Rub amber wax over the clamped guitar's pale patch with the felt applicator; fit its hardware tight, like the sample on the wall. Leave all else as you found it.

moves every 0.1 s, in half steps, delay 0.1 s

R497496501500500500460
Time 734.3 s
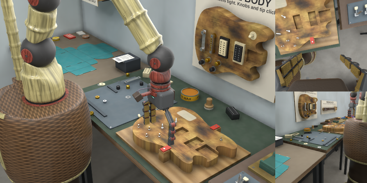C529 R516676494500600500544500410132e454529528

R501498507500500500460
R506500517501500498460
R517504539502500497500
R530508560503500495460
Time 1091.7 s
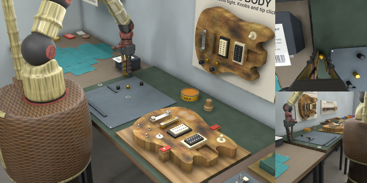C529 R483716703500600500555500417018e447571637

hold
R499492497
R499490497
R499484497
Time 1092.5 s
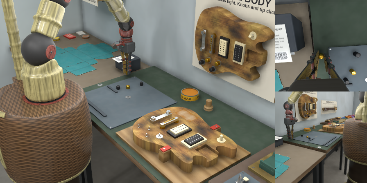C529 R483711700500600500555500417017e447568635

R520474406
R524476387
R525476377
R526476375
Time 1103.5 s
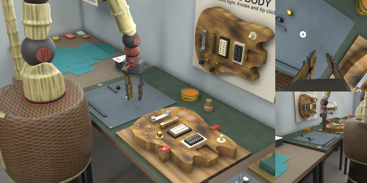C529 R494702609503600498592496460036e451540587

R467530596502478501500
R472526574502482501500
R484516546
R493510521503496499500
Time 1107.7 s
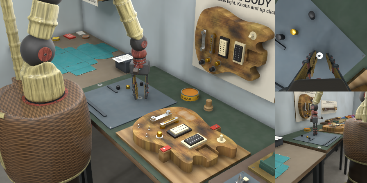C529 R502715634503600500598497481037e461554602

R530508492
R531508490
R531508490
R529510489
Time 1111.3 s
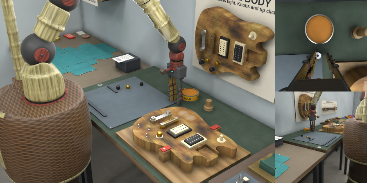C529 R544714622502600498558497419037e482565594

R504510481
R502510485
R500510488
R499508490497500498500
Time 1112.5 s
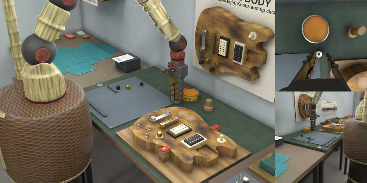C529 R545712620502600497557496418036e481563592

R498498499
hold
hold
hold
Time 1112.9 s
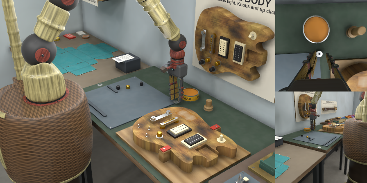C529 R545711620502600497557496418036e480563592

R499496497
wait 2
R499496497500504500500
R499494497500508500504
R498492499501524498500
R500490500503544499500
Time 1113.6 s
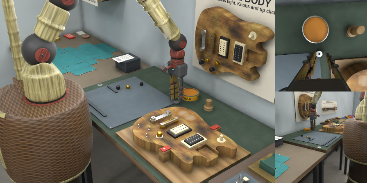C529 R545711620502600497555496416036e480562592

R501492498503566499500
R504496497504584500500
R502498497504594500500
R504498497504594500500
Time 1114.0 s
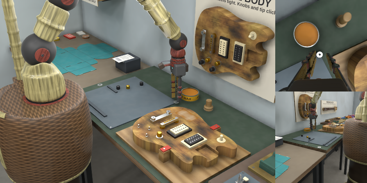C529 R545710620501600498511498401040e480562592

R503500499502582501500
R501502498502564501500
R499504497502538501500
R499502497500518500500
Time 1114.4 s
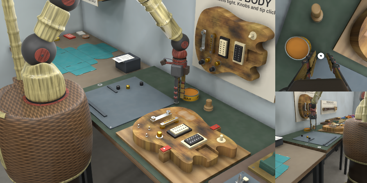C529 R546711620500600499457499410040e482563591

R499500497
R498498499501502498500
hold
hold
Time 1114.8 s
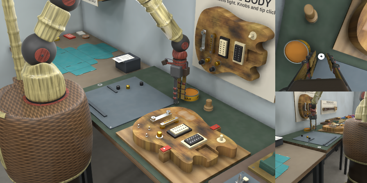C529 R546712620500600500445500416040e482564591

hold
hold
hold
R499498497500502500496
R499500497500506500500
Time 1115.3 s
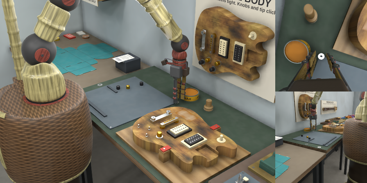C529 R546712620500600500445500417040e482564591

R499504497500508500500
R499508497502508501500
R497512496502506501500
R497512496500504500500
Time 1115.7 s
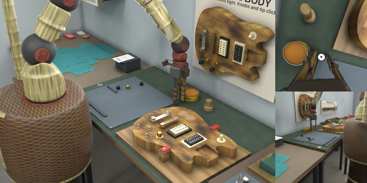C529 R546713620500600500440500420036e482565591

R498508499
R500502500
hold
hold
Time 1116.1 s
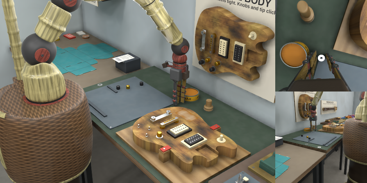C529 R546715620500600500440500420036e483566592

R499496497500500500464
hold
R498498499
hold
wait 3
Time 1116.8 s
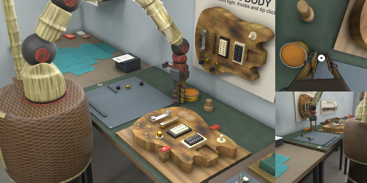C529 R546716620500600500440500420028e483567592

hold
hold
hold
hold
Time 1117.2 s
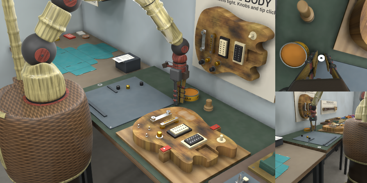C529 R546716620500600500440500420025e483567592

hold
R499494497
R499490497
R499484497
R496478495
R490470485
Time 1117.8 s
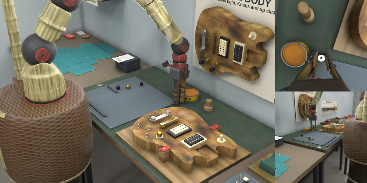C529 R546714620500600500440500420025e483566592

R482464471
R469454448
R456448427
R446446412499498502500
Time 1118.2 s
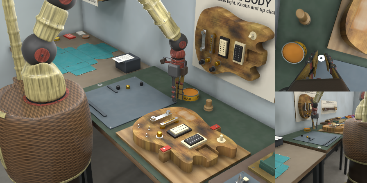C529 R543707614500600500440500420025e478558587

R440450402
R437456396499498502500
R435464395499498502500
R433470394499498502500
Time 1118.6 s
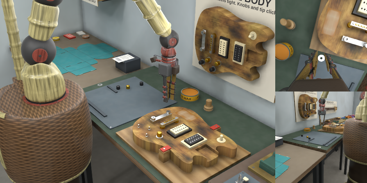C529 R530697594501600501441501420025e467545575

R432476393
R433480391499498502500
R433486391
R435498395496498503500
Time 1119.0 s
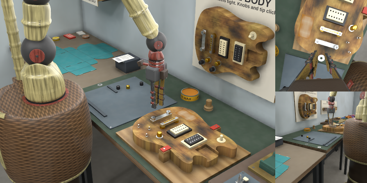C529 R516691572501600501442501419025e456536563

R440510402
R450518422497498501500
R462522442
R478518465
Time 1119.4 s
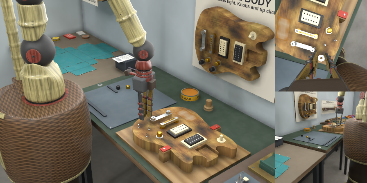C529 R503693551500600501443501418025e450534553

R488512484
R496506495
hold
hold
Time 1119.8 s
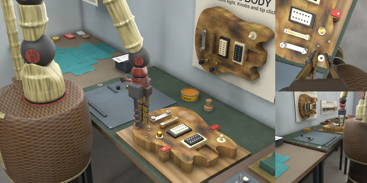C529 R500697547500600500443500418025e451535551

hold
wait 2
R496498503
hold
hold
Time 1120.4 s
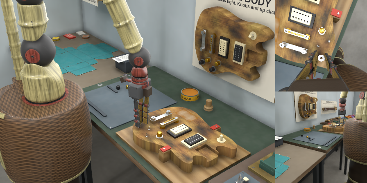C529 R500697547500600500443500418025e451535551

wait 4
R497498501
R499502502
R499506502
R497506501
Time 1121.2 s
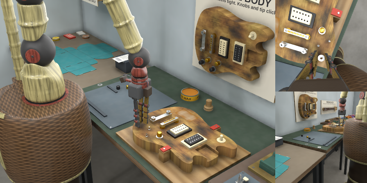C529 R500697547500600500443500418025e452535551

R497506501
R498506499
R498506499
R498506499
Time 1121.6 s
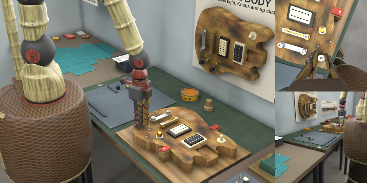C529 R500699547500600500443500418025e454537551

R497504501
R497504501
R497504501
hold
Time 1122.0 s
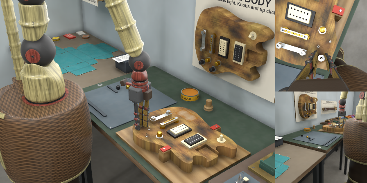C529 R500701547500600500443500418025e455538551

hold
hold
R497496501500500500512
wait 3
R498498499
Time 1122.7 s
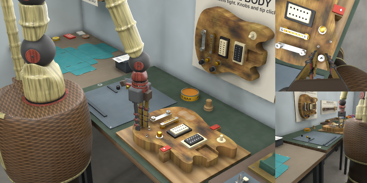C529 R500701547500600500443500418025e455538551

hold
hold
hold
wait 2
R497492501
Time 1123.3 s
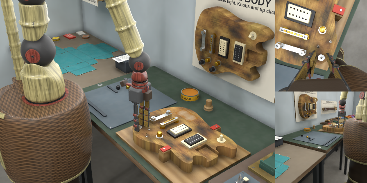C529 R500702547500600500443500418037e455538551

R497486501
R497478501
R498472503500498500497
R499468518500496500500
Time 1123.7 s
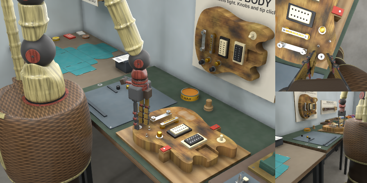C529 R500699547500600500443500418037e453537551

R498472540500492500500
R499482571500484500500
R499492596500478500500
R498502614500474500500
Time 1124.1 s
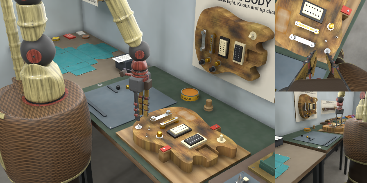C529 R500694558500600500451499413034e450534556

R499508625503472499500
R498510630503470499500
R498510627502470501500
R499512628502470501500
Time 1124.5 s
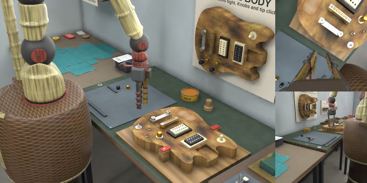C529 R500696585500600498470499405034e451535569

R499512628504472500500
R499512628504470500500
R499512628504470500500
R499512628504470500500
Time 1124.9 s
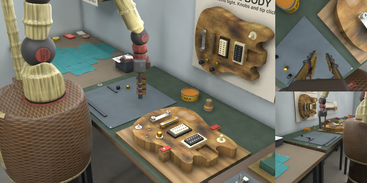C529 R501699610500600498489498401034e454540584

R499512628503472499500
R500512626503472499500
R502512627504470500500
R501512625503470502500
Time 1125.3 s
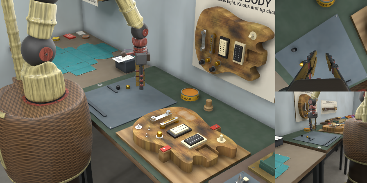C529 R501702638500600498510498401034e455547600

R502512620502472501500
R501514601503476499500
R500512578504482500500
R500508546504490500500
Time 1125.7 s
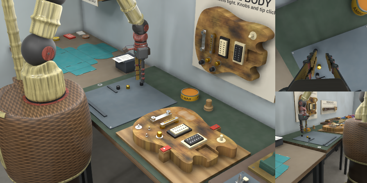C529 R502706666500600499532499405034e456555614

R501504519503494499500
R500502504
hold
hold
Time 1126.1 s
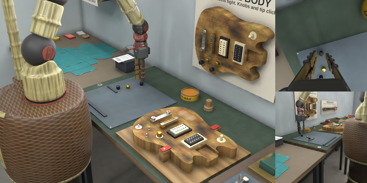C529 R502707671500600499536500407034e456559618

hold
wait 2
R501496494
hold
hold
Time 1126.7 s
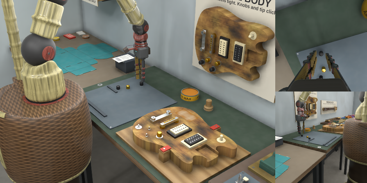C529 R502707670500600500536500407034e457559618

hold
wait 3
R499498497
R499502497
R499510497
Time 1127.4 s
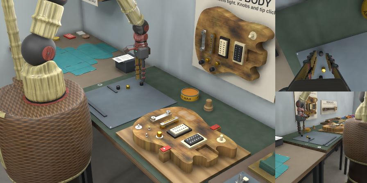C529 R502708670500600500536500407034e457559618

R499518497
R497520496
R497518496
R499512497
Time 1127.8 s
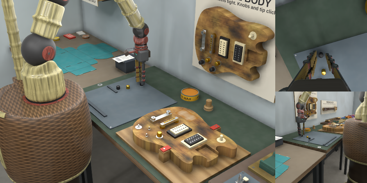C529 R502712670500600500536500407034e458561619

R499506497
hold
hold
R498496499500500500466
hold
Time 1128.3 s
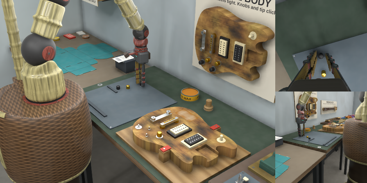C529 R502714670500600500536500407034e458563620

hold
hold
hold
hold
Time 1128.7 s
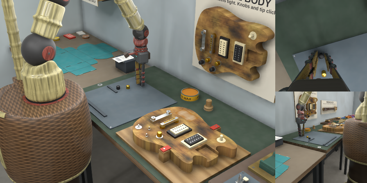C529 R502714670500600499536500407022e458563620

hold
hold
hold
hold
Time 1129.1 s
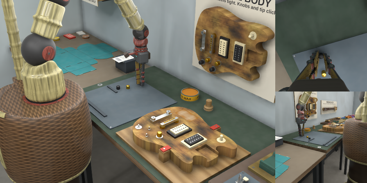C529 R502714670500600500536500407018e458563620

R499494497
R499490497
R499484497
R499478493
R498474478
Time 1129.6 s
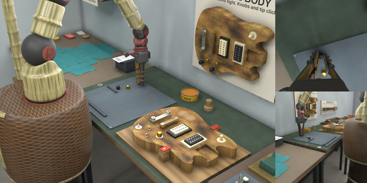C529 R502713670500600500536500407018e458562619

R497474457
R497474427502502501500
R498476401
R496478381
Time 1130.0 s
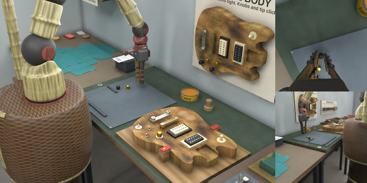C529 R502708662500600500535500406018e457556613

R495478374498502499500
R494480371
R496478372497502501500
R495480369
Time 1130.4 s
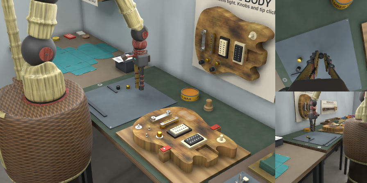C529 R501704635500600501534501406018e456547598

R497478370
R495480369497502501500
R495478369
R495478369
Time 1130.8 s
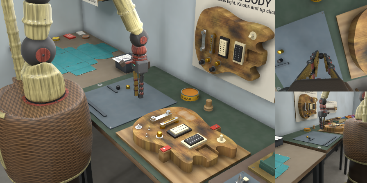C529 R500700608500600501533501406018e454540582

R497478370496502500500
R497480370
R497482370
R496484372497502501500
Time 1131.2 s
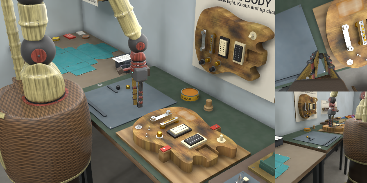C529 R499696580500600501532501405018e450535567

R498488377
R498496398
R497502423
R498504455
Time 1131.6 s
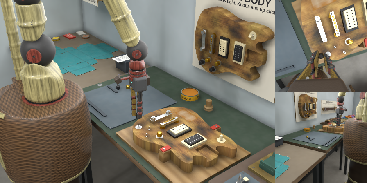C529 R498694557500600501531502405018e448533555

R500504479
R501502494498500499500
hold
hold
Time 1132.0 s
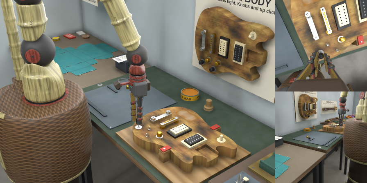C529 R498695548500600500531500405018e449534552

hold
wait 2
R496498503
hold
hold
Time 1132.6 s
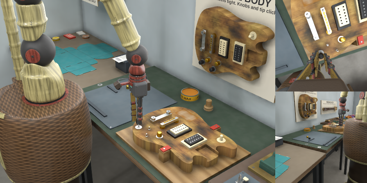C529 R498695548500600500531500405018e449534552

hold
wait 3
R498500499
R500502500
R499506502
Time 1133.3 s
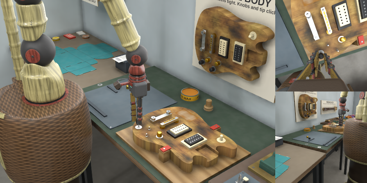C529 R497695548500600500531500405018e449534552

R497508501
R496508500
R498506499
R498508499
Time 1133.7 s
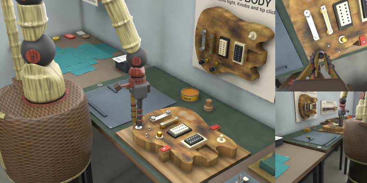C529 R498697548500600500531500405018e451535552

R498508499
hold
R497500501
R497498501
